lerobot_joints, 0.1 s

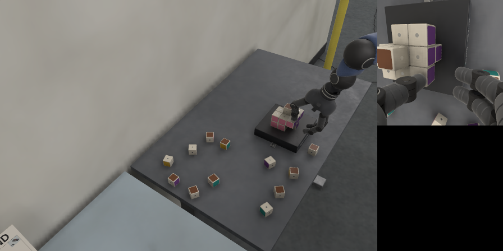R joints 124 59 -122 131 -66 -7 -31, 664 -307 114, 35 8 -93, -92 -16 -36, 40, tips 0 -32 176, 15 31 178, -15 31 178. Torso joints 575. Base. Camera 199 557 1013, 59 -41 -70, -64 -77 -8
{"j1.pos": 123.5, "j2.pos": 59.2, "j3.pos": -121.8, "j4.pos": 131.1, "j5.pos": -65.8, "j6.pos": -6.6, "j7.pos": -31.2, "grip.pos": 26, "thumb_x.pos": 0.0, "thumb_y.pos": -31.7, "thumb_z.pos": 176.4, "index_x.pos": 15.2, "index_y.pos": 30.6, "index_z.pos": 177.8, "middle_x.pos": -15.2, "middle_y.pos": 30.8, "middle_z.pos": 178.2, "t1.pos": 575.0, "forward.pos": 0.0, "left.pos": 0.0, "turn_left.pos": 0.0}

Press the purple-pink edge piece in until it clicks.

{"j1.pos": 122.8, "j2.pos": 58.9, "j3.pos": -122.3, "j4.pos": 130.7, "j5.pos": -65.1, "j6.pos": -7.3, "j7.pos": -31.5, "grip.pos": 26, "thumb_x.pos": 0.0, "thumb_y.pos": -31.0, "thumb_z.pos": 176.3, "index_x.pos": 15.2, "index_y.pos": 30.7, "index_z.pos": 177.7, "middle_x.pos": -15.2, "middle_y.pos": 30.4, "middle_z.pos": 178.2, "t1.pos": 574.6, "forward.pos": 0.0, "left.pos": 0.0, "turn_left.pos": 0.0}
